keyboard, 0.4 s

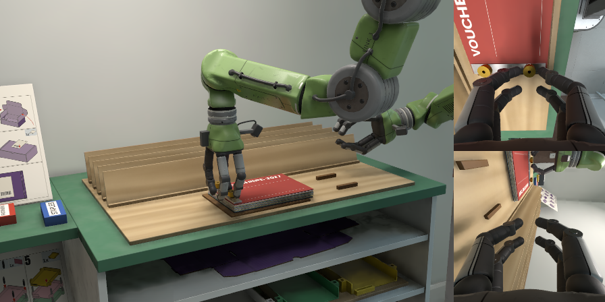R 284 326 1347, -96 21 -17, -20 -98 -9, 19, tips 18 -17 147, 18 17 147, -18 17 147, -18 -18 147. L -16 379 1109, 0 100 1, 39 0 -92, 26, tips 19 21 147, 18 -21 146, -18 -21 146, -18 21 147. Base. Camera 1257, -1 25 97, 100 3 0

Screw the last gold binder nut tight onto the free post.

L> d9 s8 q40 x9 thumb 0 -5 0 index 0 4 0 middle 0 4 0 ring 0 -5 0
